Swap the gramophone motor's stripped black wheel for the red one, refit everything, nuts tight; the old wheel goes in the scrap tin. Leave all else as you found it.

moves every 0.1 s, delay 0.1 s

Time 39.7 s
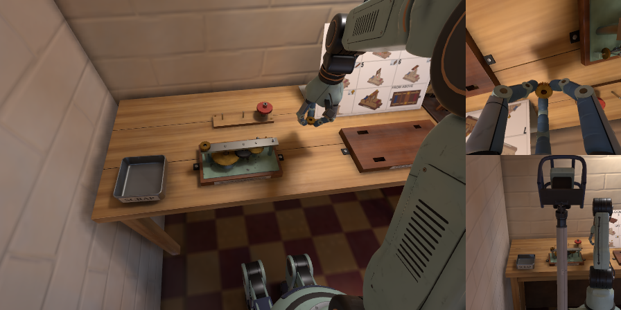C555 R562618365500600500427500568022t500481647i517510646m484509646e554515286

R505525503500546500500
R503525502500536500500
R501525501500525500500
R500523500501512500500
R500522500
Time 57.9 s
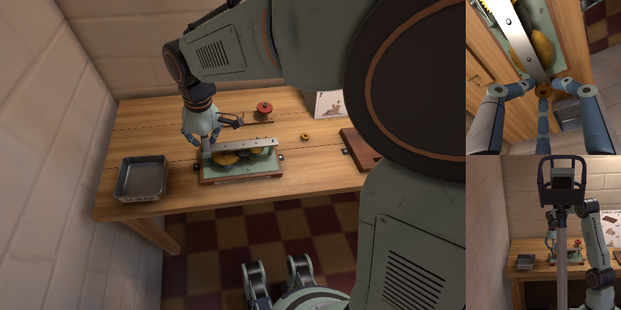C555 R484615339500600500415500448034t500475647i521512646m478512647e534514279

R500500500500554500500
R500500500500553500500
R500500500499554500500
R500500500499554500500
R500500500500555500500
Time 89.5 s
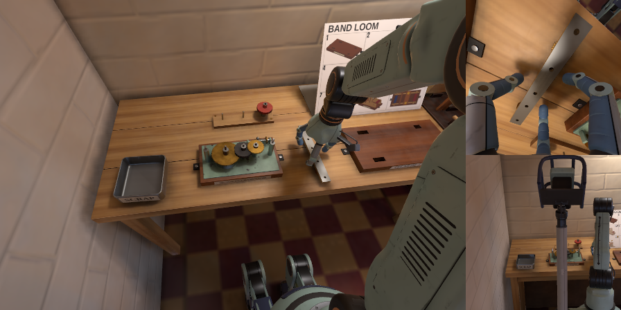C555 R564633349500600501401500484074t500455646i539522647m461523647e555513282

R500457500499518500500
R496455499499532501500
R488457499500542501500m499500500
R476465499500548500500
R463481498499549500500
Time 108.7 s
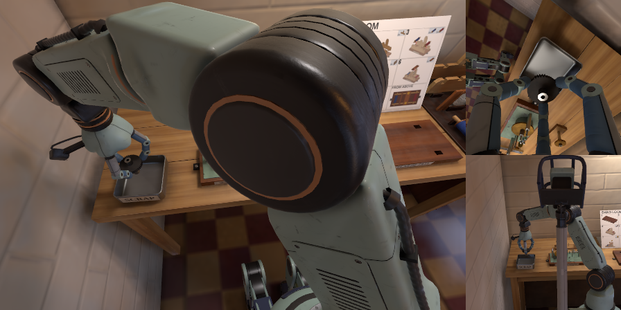C555 R438611322500600500486500599046t500468646i526515646m473515646e511524280

R501508500
hold
R500500500
hold
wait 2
R498504506
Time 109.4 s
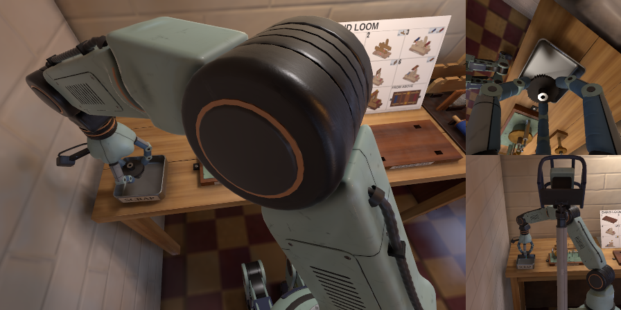C555 R438615322500600500486500599046t500468646i526515646m473515646e510525280

R496510512
R495521512
R496529509
R498529505
R500523502
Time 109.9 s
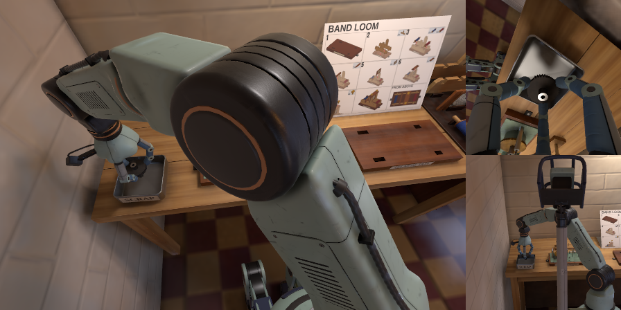C555 R436623326500600500486500599046t500468646i526515646m473515646e506530284

R500514500
R500507500t500508498i491493496m509493497
R500503500t500503499i497498499m503498499
Rt500499500i501501500m499501500
Rt500497500i503502500m497502500
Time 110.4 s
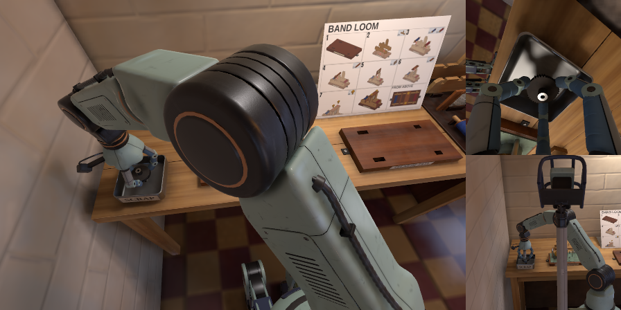C555 R436631327500600500486500599048t500467647i527515646m473516646e504532285

Rt500495500i504503500m496502500
Rt500494500i506504500m494503500
Rt500496500m496502500
Rm497502500
R500494500
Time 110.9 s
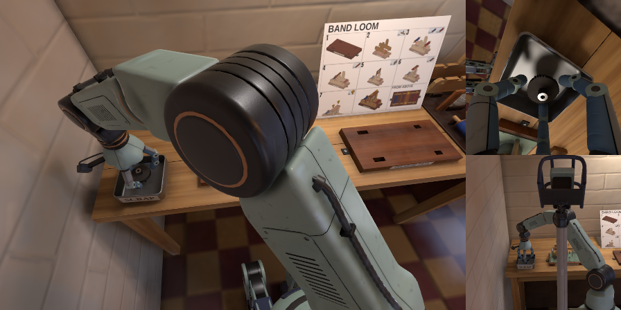C555 R436631327500600500486500599061t500461647i533519646m467519646e504532285

R500485500
R500475499
R502467500
R508460506
R517459512
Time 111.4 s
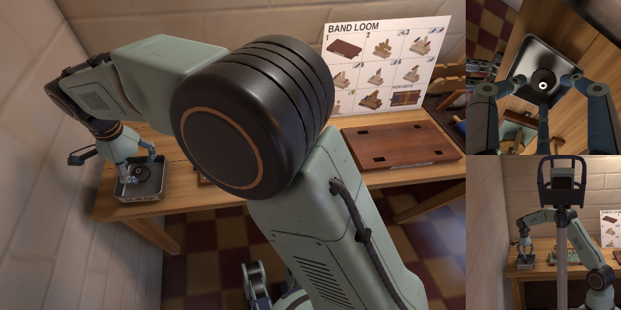C555 R437618327500600500486500599063t500461647i534520646m466520646e508527283

R531473521
R542489528
R545497532
R546499532
R547500532
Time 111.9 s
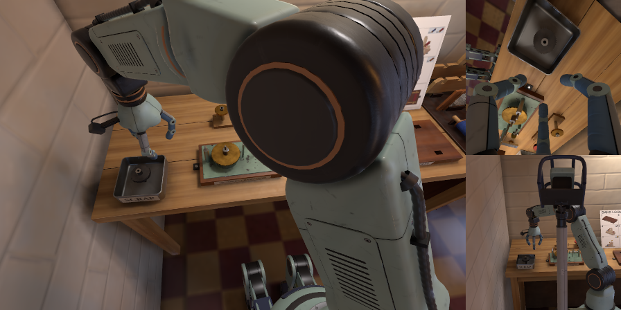C555 R454609339499600500486500599063t500461647i534520646m466520646e518522284

R546500532
R545500532
R546501532
R546501532
R546500532501500499500
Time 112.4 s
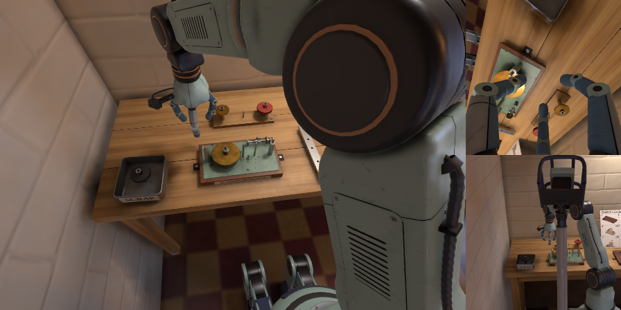C555 R482609358499600499486501599063t500461647i534520646m466520646e530521290

R546500531
R546500532
R546500532
R546500532
R546501532
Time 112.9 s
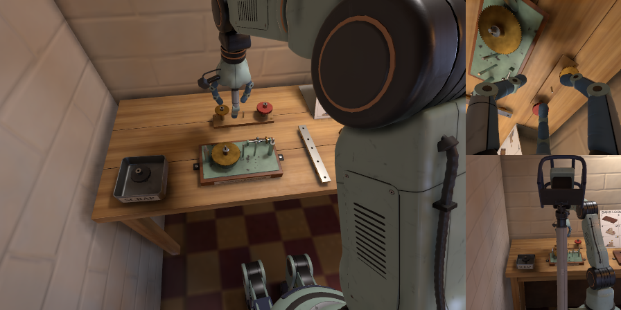C555 R507608376499600500486500599063t500461647i534520646m466520646e537525298

R545502530
R539510527
R531519521
R518523513
R507523506
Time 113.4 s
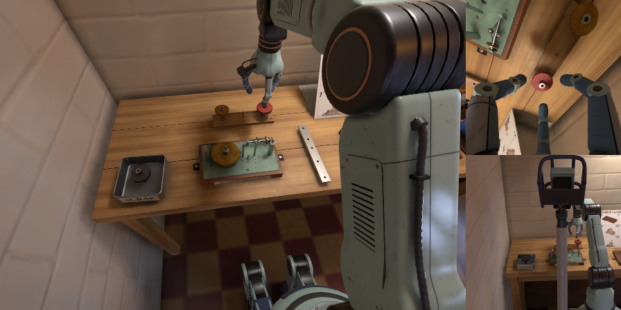C555 R528614390499600499487501599063t500461647i534520646m466520646e543532307

R501516501
R500508500
hold
hold
hold
